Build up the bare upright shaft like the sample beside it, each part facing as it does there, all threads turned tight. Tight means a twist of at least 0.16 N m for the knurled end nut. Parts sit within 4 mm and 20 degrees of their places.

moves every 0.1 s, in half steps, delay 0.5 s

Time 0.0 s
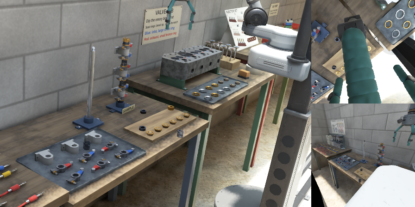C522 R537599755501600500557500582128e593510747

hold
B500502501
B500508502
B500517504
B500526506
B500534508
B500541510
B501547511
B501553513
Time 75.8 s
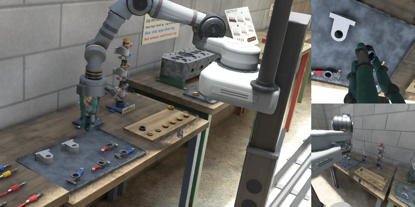C522 R457674620499600500457500590033e492552628

R496404554500496498500
R495404552500496498500
R497404552502496500500
R497404552502496500500
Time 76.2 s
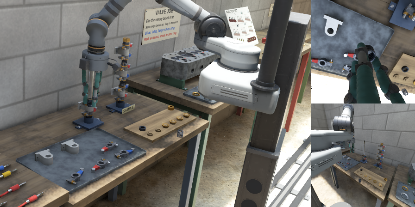C522 R457653631499600500453500588033e498537636

R497404552500496498500
R497404552500494498500
R494408554
R489418563502496498500
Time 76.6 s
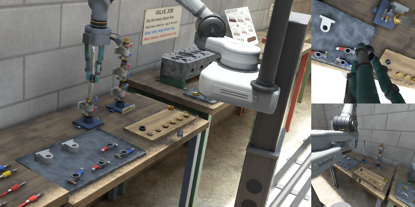C522 R456629644499600499450500587033e508523645

R482432573502496498500
R479456568500496498500
R480480556
R487494531
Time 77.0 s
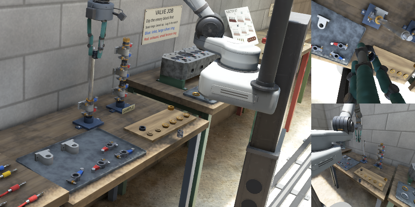C522 R456610654499600499447500585033e512519648

R495500510
R498500500
hold
hold
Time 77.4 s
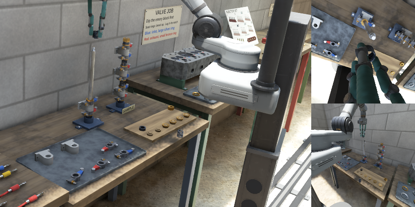C522 R453595668500600500445500584033e510520654

R498524500
R500548498502500502500
R500556498
R500552500
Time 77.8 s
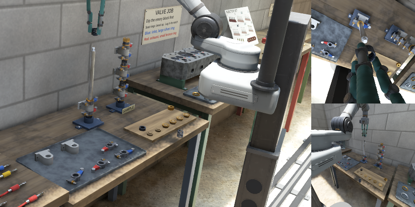C522 R451594672500600500445501583033e507523655

R500544500e501514510
R500534500
R500524500
R500522500
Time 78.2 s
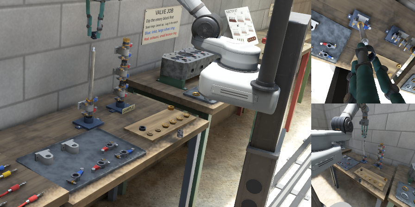C522 R451600672500600500445500583033e508523655

R500530500
R500542500
R500550498508500505500
R500556498515500512500
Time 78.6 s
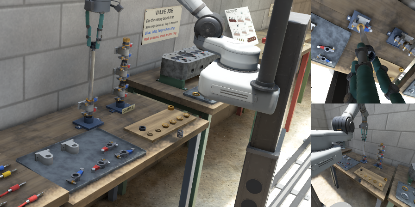C522 R451610672500600501445499583033e508526657

R502558498521500514500
R502562498522500516500
R500566498524500517500
R500566498523500514500
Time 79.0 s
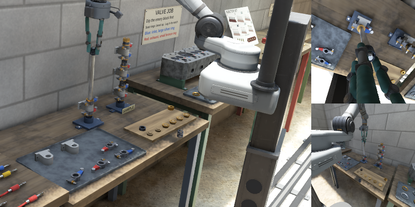C522 R451617672500600501445499583033e507528658

R500562496521500514500
R500562498517500512500
R500572498509500507500
R498584498
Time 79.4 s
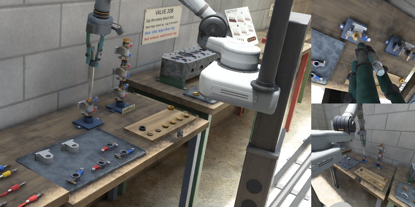C522 R451632672488598517446479582033e509528653

R498588498
R498582500
R500558500
R500534500
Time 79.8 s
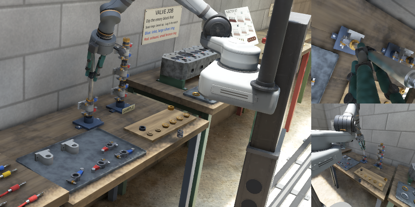C522 R452646672479593531449463577033e506536649

R500516500
R498504500
hold
hold
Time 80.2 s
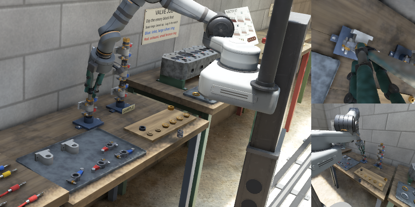C522 R452662672479593531449462577032e503547649

R500500500500498500513
hold
hold
R500500500
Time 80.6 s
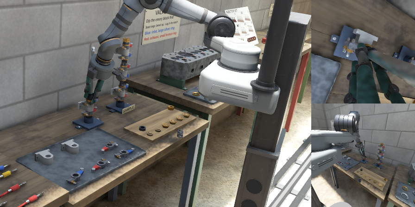C522 R452667672479593532449462577032e502551649

hold
hold
hold
hold
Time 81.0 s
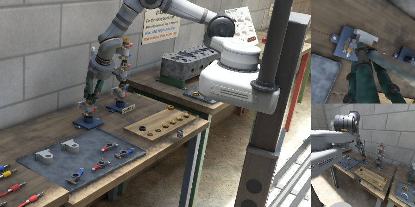C522 R451667672479593531448462577038e502551649

R507478491
R517456476500502500511
R533456453
R549470439498504500500
R551486455494512501500
R548498481492520501500
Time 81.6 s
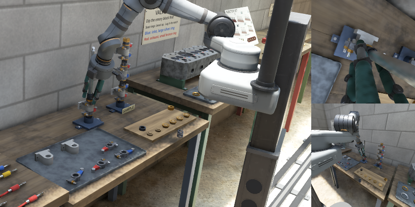C522 R452667671479593531449462577045e503549649

R548506503490526501500
R549510511488530503500
R551510513488534503500
R555510516488536503500
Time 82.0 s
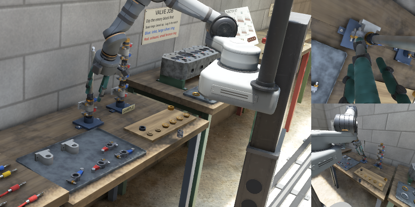C522 R459658661479593531451462579056e510541643

R555512516488536503500
R555512516488534503500
R555510516488534501500
R557510516488536501500
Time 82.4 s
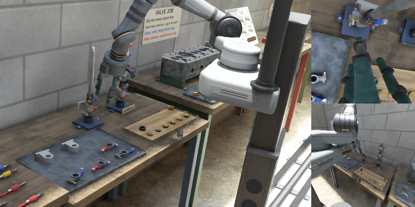C522 R469659661482594528466467588056e514540644

R554512518490536501500
R556512518490536501500
R559512516490536501500
R559510516490536499500
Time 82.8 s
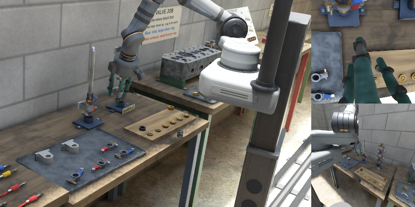C522 R482662665487596524496476597056e521539650

R559510516492536499500
R558512518492536497500
R560512518492536497500
R560512518492538497500
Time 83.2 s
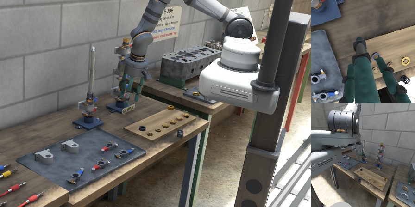C522 R493664668491598520519482596056e526539654

R561512516492536499500
R562512519494536497500
R562514519494536497500
R559520516494536495500
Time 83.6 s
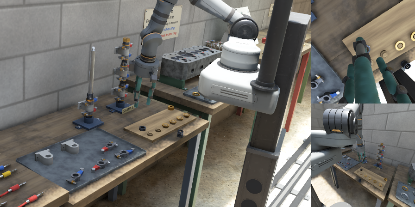C522 R506666672496599515545488588056e531539659

R547538513494538495500
R533556509496536496500
R519560508498528496500
R510552503498520498500
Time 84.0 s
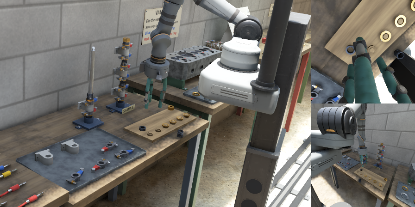C522 R521669676502600510571492570056e538540666

R504530500498512500500
R500508500
hold
hold
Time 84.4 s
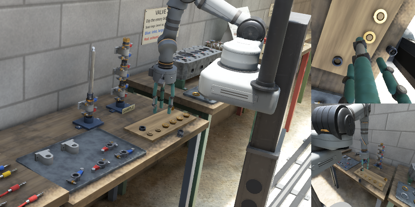C522 R530677679506600505586492551056e539546671

R505520507
R511542511
R511548509
R504540504
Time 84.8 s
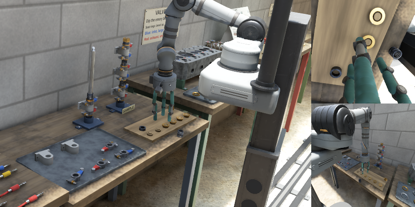C522 R531684679508600503590491542056e537553673

R500522502
R500506500
R500500500
hold
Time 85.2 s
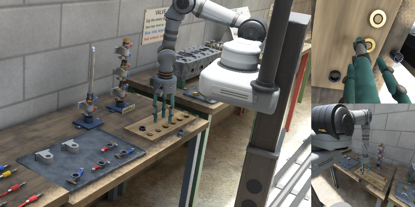C522 R532689680508600504590491542056e538557674

R500500500500500500482
hold
hold
hold
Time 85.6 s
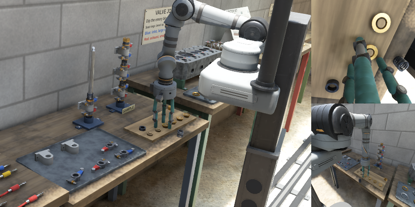C522 R533694681508600504590491543056e538562674

hold
hold
R500496502
R498472500
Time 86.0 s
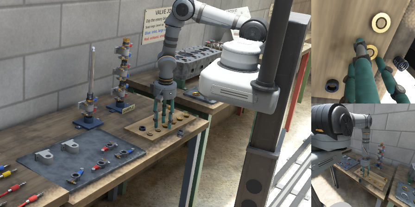C522 R533694681508600504590491543045e538562674

R494446499500498500500
R476432496500492500500
R456428493500488500500
R441424492500484498500
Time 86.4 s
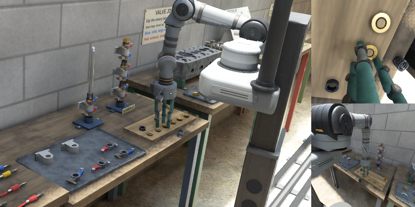C522 R533694681508600504590491543040e538562674

R433420489500480498500
R429418489500480498500e480436476
R427418488500480500500e493444475
R427418488500480500500e497448476
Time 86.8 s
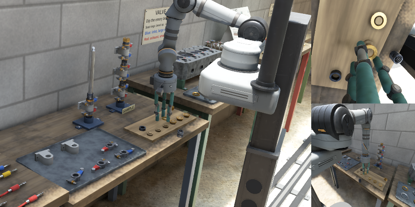C522 R530684681507600504589492545040e537553674

R427418490500478500500
R427418490500478500500
R427416488500480500500
R427418488500480498500
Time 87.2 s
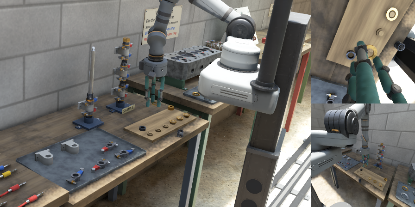C522 R515664678507600505581491558040e531534669

R427418490500478498500
R427418490500478500500
R427416490502480500500
R427416490502480500500
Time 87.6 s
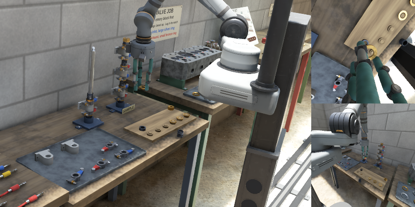C522 R499646676505600506571492570040e531525664

R427418490502478500500
R426418492502478500500
R424420492502480498500
R418428494502480498500
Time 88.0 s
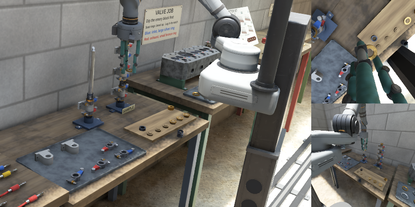C522 R485630674505600506561492579040e528521661

R412442495502480500500
R422464498500484500500
R439482502500490500500
R466494502502494500500
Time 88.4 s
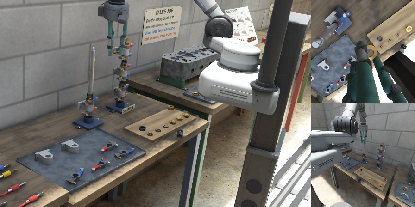C522 R470612672504600507548492587040e522519657

hold
hold
hold
hold
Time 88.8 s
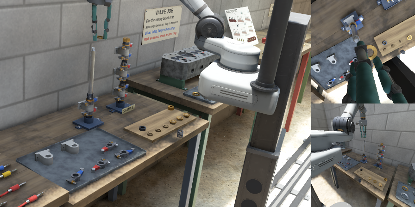C522 R452599671503600508535492593040e508525654

R498500500
hold
hold
hold
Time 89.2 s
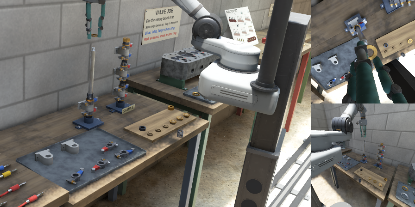C522 R448598671503600509533491594040e503528653

R500516500
R500534500
R500544500498500500500
R500546500498500502500
R500542500
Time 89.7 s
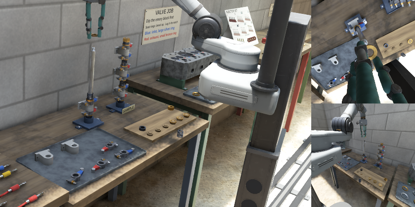C522 R448598671503600509533491594040e503528653

R500532500
R498516500
R500504500
R500500500
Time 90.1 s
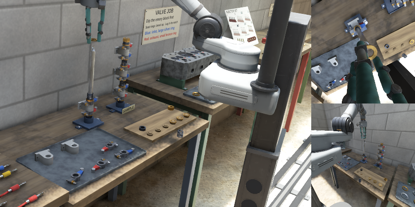C522 R448605671503600508533491594040e503529653

hold
hold
R500502500
R502506502
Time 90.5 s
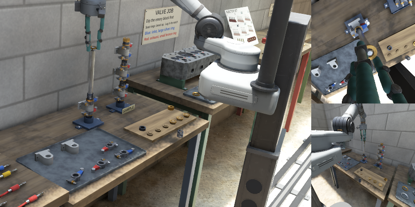C522 R448612671503600508533492594040e504530654

hold
hold
hold
R500506500
R500512500
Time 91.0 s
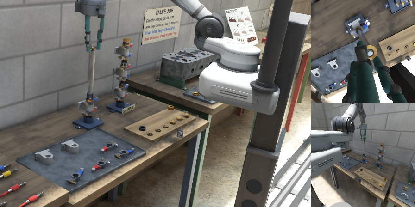C522 R448612671502600508533492594040e504530654

R500516500
R500520500
R500526500
R500534500e497518508
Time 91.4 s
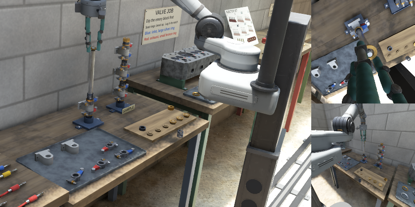C522 R448613671502600508533492594040e504531655

R500542498508500497500
R498550498517500494500
R498562496523500492500
R496570496527500493500
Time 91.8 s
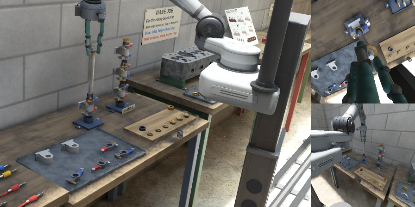C522 R448617671503600508533492594040e503532655

R498570496527500493500
R498570496523498492500
R498574496515498495500
R498580496506500499500
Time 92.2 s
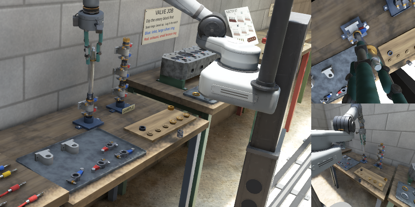C522 R448629671507598519532480593040e499538652

R498584498
R498582498
R498560498
R498536498
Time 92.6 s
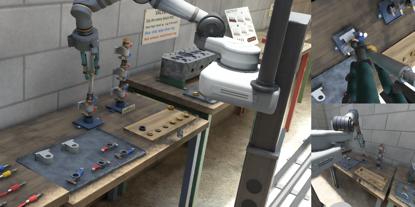C522 R448644671512593535530463588040e492549644

R498516498
hold
hold
R500502498500500500514
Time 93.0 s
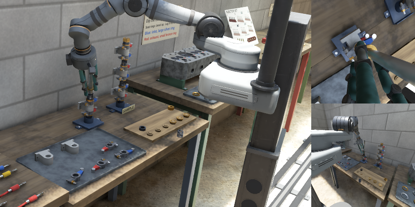C522 R448660671513592536531462587040e489558644

hold
R500500500
hold
hold
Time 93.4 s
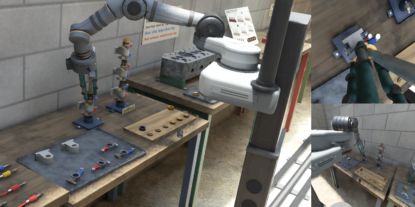C522 R448663671512593536531462587040e488562644

hold
hold
hold
R497478488e507492495
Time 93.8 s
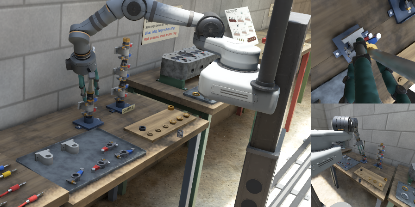C522 R448663670512593536531462587054e488562643

R497456470
R502456440
R510470419498500500500
R522488422496498500500
R539502436492500501500
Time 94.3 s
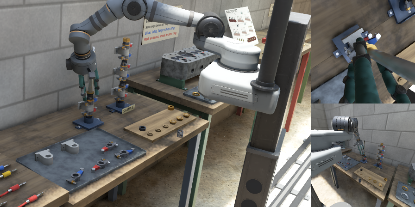C522 R448663670512593536531462587054e488562644

R559516440488500503500
R571522433483498504500
R576526427483498504500
R578526426483498504500
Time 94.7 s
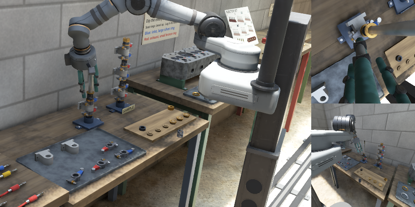C522 R449654656511593535530463588054e490555637

R578526426482498502500
R578526426482500502500
R578526428483500504500
R576526427483498504500e553498477
